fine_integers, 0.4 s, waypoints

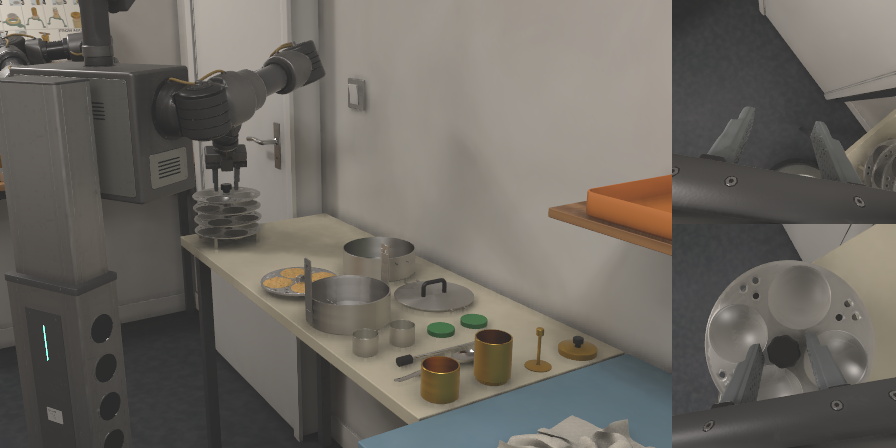R 505 23 959, 28 25 -93, 66 -75 0, 44. L 539 394 1078, 42 6 -91, 14 -99 0, 60. Base. Camera -1203 -1270 1455, 84 47 -28, 48 -88 -1
50538,2338,95890,-27656,-10338,-5432,4405,53933,39410,107777,-30321,-2130,-6714,5992,0,0,0

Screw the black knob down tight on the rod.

50645,2444,95862,-29404,-10996,-191,4405,53937,39435,107759,-30318,-2110,-6743,5992,4,0,-1
